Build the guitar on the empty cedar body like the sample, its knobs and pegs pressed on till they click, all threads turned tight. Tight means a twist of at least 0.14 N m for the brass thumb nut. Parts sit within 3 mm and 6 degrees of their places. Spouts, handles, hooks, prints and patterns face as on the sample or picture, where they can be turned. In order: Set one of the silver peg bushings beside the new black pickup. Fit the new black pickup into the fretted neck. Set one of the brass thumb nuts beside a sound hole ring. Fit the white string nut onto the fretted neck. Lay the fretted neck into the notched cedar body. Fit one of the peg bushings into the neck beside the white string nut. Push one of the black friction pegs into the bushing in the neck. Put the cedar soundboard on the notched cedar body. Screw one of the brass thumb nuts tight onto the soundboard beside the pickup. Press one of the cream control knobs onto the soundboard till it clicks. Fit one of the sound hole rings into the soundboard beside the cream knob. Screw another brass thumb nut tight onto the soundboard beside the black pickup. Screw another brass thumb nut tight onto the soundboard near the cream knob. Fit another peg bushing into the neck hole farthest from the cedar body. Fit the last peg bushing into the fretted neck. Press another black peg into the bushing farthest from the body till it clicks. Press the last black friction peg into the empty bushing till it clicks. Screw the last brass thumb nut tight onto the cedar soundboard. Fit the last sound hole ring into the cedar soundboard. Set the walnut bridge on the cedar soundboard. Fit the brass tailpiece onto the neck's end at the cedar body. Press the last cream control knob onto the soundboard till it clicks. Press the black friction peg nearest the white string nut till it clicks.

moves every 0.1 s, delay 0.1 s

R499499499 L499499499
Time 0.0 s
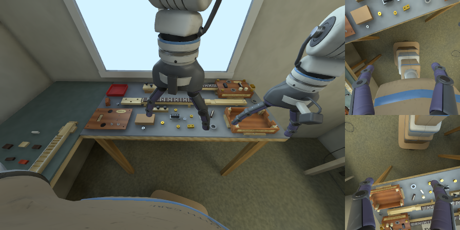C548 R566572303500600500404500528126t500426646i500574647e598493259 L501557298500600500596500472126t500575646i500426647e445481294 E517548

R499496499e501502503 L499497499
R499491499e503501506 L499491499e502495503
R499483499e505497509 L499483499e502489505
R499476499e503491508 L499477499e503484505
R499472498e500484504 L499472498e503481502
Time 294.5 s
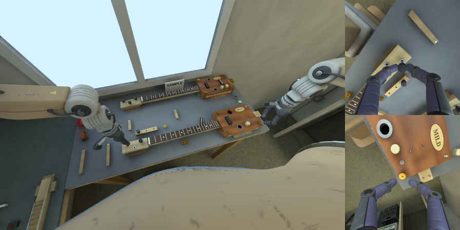C558 R625637330500600500521500598025t500479646i500521646e632542283 L438641299500600500413500550014t500515646i500485646e396543281 E486557

L500507499
L500505498
L499504498
hold
hold
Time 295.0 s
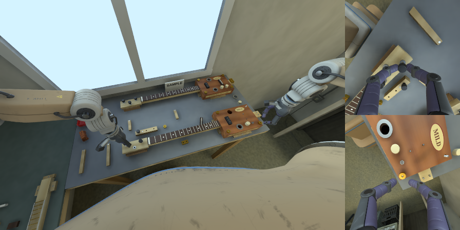C558 R625637331500600500521500598025t500479646i500521646e632542283 L438645299500600500413500550014t500515645i500485646e396545281 E486557

hold
L499499499t500490497i500515495
L499498499t500497499i500505499
Lt500501500i500499500
L499497499t500503500i500497500
L499492498
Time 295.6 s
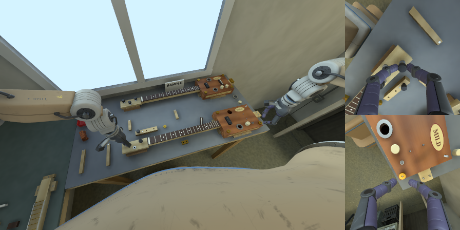C558 R625637331500600500521500598025t500479646i500521646e632542283 L438645299500600500413500550017t500517646i500483647e396545281 E486557

L500486498t500498500i500504499
L500487498t500492498i500512497
L500491498t500488496i500518493
L499495499t500496501i500503501
L499498499t500499502i500499503
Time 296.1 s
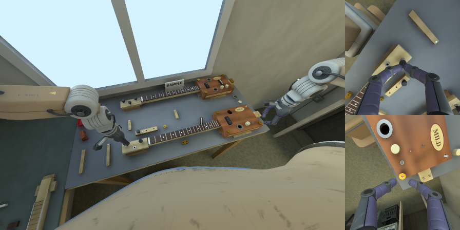C558 R625637330500600500521500598025t500479646i500521646e632542283 L438640299500600500413500550000t500509643i500494643e396542281 E486557

L499500499t500500502i500498503
L499501499t500496500i500503501
Lt500495500i500505500
L499501498t500497500i500502500
L500502498t500495498i500508497
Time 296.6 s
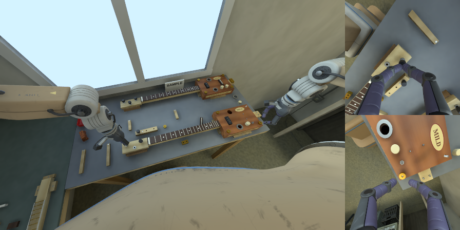C558 R625637330500600500521500598025t500479646i500521646e632542283 L438641299500600500413500550000t500507646i500493647e396542281 E486557

L499503499t500494497i500509496
L499505499
L499506499t500490496i500515493
L500507498t500487494i500519491
L500508497
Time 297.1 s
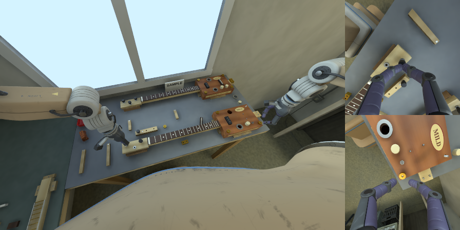C558 R625637331500600500521500598025t500479646i500521646e631542284 L438642300500600500413500550000t500506646i500495646e396543281 E486557

L500509496e505505502
L500509497e505505502
L500508497e503505501
hold
hold
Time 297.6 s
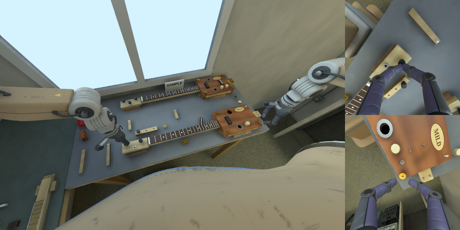C558 R625637331500600500521500598025t500479646i500521646e631542284 L438643300500600501413499550000t500506646i500495645e396544282 E486557

L499502497
L499496497i500517491
L501487500499501500500t500495497i500509495
L505481506500504500500t500508499i500493499
L511485517500509500500t500517500i500483500
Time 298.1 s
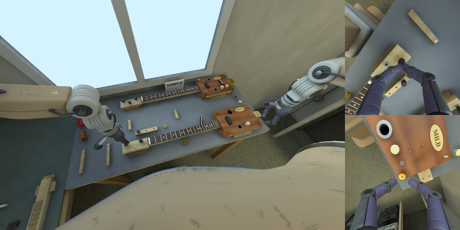C558 R625637331500600500521500598025t500479646i500521646e632542283 L438640300500600500414500551000t500507646i500495646e397542281 E486557

L515492528500513500500t500517501i500482501
L517498532500514500500
L516501529501514500500i500493501
L513504524501512499500t500501500
L510506518501510499500
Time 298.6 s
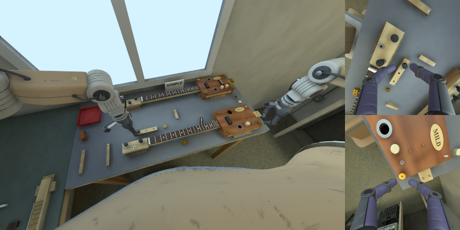C558 R625637330500600500521500598025t500479646i500521646e631542283 L446638315500600500428500569031t500525646i500477646e408539286 E486557

L506508512501507500500
L503508506501505500500
L501506501
L500504499500501500500
hold
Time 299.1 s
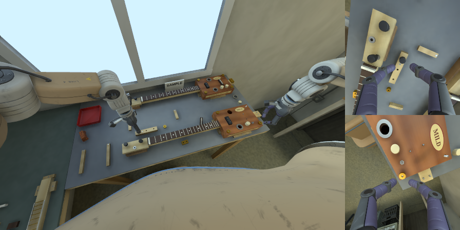C558 R625637330500600500521500598025t500479646i500521646e632542283 L449642320500600500435500576031t500524646i500476647e415542288 E486557

hold
hold
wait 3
L499506499
L499513499
L499515498
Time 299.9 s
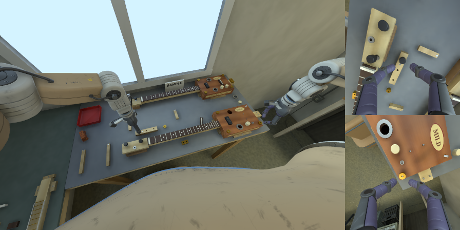C558 R625637330500600500521500598025t500479646i500521646e632542283 L449644320500600500435500576031t500524646i500476647e416544288 E486557

L499514498
L499513498
L499511499t500495500i500505500
L499507499
L500504498t500495500i500505500
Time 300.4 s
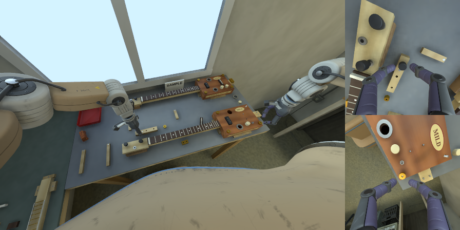C558 R625637330500600500521500598025t500479646i500521646e632542283 L449651320500600499435500576030t500523646i500477647e418549288 E486557

Lt500495500i500505500
Lt500495500i500505500
L499499499t500495500i500505500
Lt500499499i500502499
Lt500495498i500509497
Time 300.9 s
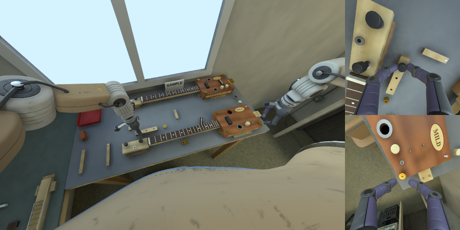C558 R625637330500600500521500598025t500479646i500521646e632542283 L449653320500600500435500576017t500516646i500483647e419550288 E486557

Lt500490495i500516493
Lt500487495i500519492
hold
L499497498t500487495i500519492
L499492498
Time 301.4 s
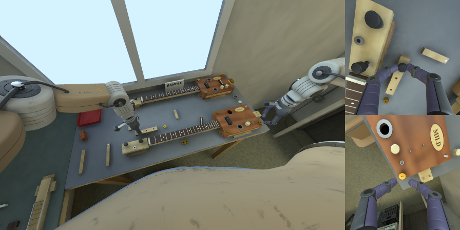C558 R625637330500600500521500598025t500479646i500521646e632542283 L449653320500600500435500576014t500515646i500485646e419550288 E486557

L499485499
L499476498
L499470496e495477502
L499467487
L499470476
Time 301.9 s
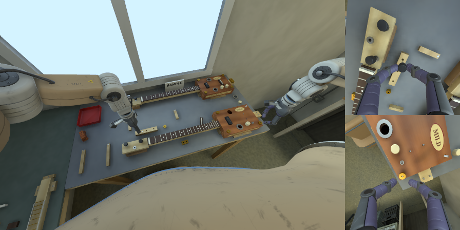C558 R625637330500600500521500598025t500479646i500521646e632542283 L449642319500600500435500576014t500515646i500485646e416543288 E486557

L499480467
L499491462
L499497463
L499500469
L499502476
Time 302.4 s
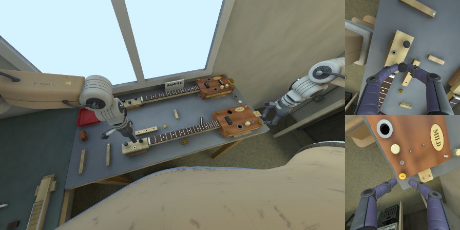C558 R625637330500600500521500598025t500479646i500521646e632542283 L449635302500600500436500576014t500515646i500485646e406537286 E486557

L499503483
L499503489
L499502494
L499501497
hold
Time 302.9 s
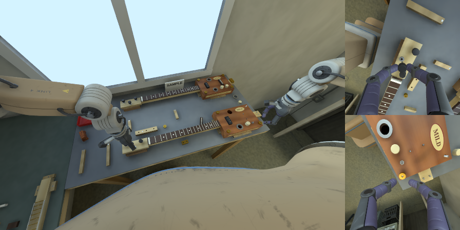C558 R625637330500600500521500598025t500479646i500521646e632542283 L449637296500600500435500576014t500515646i500485646e404539285 E486557

hold
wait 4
L501502499498500503500
L502505499496500506500
L502507499494500508500
L501507499494500507500
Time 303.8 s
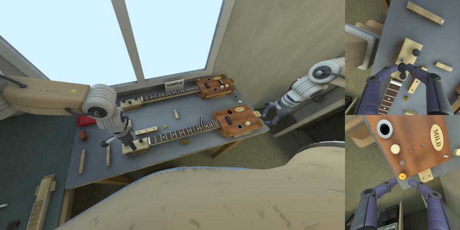C558 R626637331500600500521500598025t500479646i500521646e632542283 L449639296496600497435500576014t500515646i500485646e409540287 E486557

L500508499497500505500
L499509498
L499509498
L499507499
L499507499
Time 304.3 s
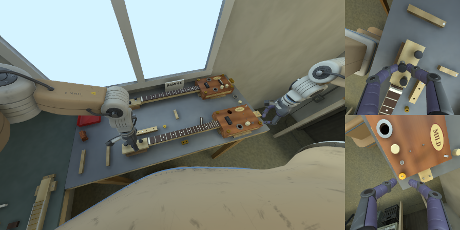C558 R625637330500600500521500598025t500479646i500521646e631542283 L449643296488599491435499576014t500515645i500485646e416543288 E486557

L498507498
hold
L499502498
L499501498
hold
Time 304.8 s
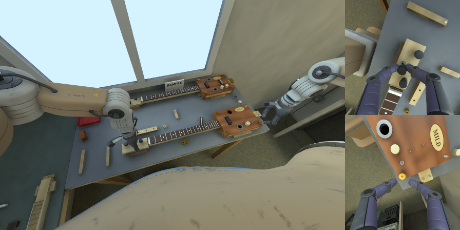C558 R625637331500600500521500598025t500479646i500521646e631542283 L449645296488599492436499576011t500514645i500486645e416545288 E486557

Lt500487495i500521491
Lt500479490i500532483
Lt500478489i500533481
L499502498i500533481
L499502498t500478488
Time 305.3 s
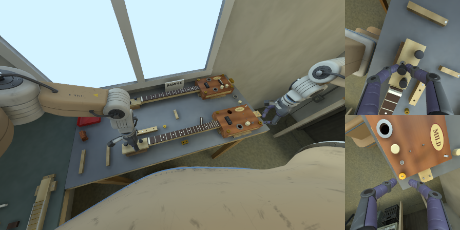C558 R625637330500600500521500598025t500479646i500521646e631542283 L449645296488599492436499576010t500513645i500487645e416545288 E486557

L499501498
hold
hold
L499494499
L499489499
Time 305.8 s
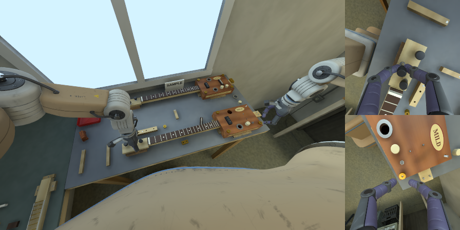C558 R625637330500600500521500598025t500479646i500521646e631542283 L449646296488599491435499576005t500511644i500489644e416546288 E486557

L499485499
L500484498
L500485498e501488501
L499488498e500489500
L499492499
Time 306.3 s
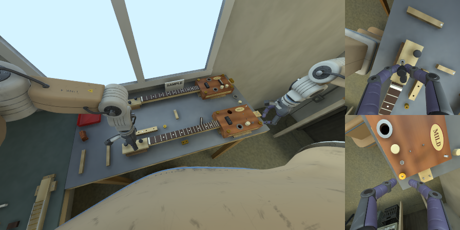C558 R625637330500600500521500598025t500479646i500521646e632542283 L449640296489599492435499576005t500511644i500489644e415541288 E486557

L499495499
L499496499
hold
hold
hold
